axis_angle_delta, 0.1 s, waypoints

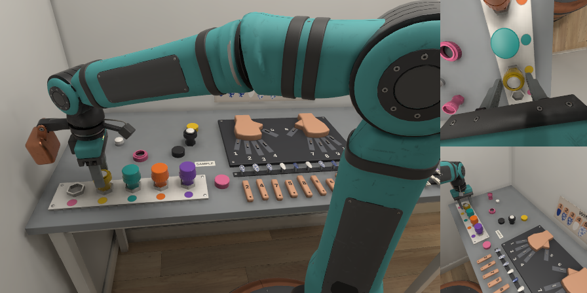R 261 541 59, 0 0 -100, -96 -27 0, 50. Camera -226 234 527, 81 3 -59, 8 -100 5

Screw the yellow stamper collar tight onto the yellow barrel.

position: -0.1 0.0 0.0; rotation: 0.00 0.01 1.00 13.2; gripper: 5.1
